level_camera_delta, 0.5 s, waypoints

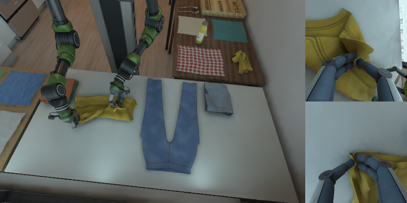R -413 821 313, 0 100 2, -36 -2 93, 4, tips 0 -11 144, 12 9 145, -12 10 145. L -193 786 407, -17 83 -53, -56 -53 -64, 0, tips 0 7 142, 12 -7 145, -12 -8 144. Base. Camera 838, 3 88 48, 100 -3 0

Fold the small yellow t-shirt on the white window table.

R500501501500500500496t500513495i500490497m500490497 L499500500500500500501t500492496i500507497m500507497 B500500500
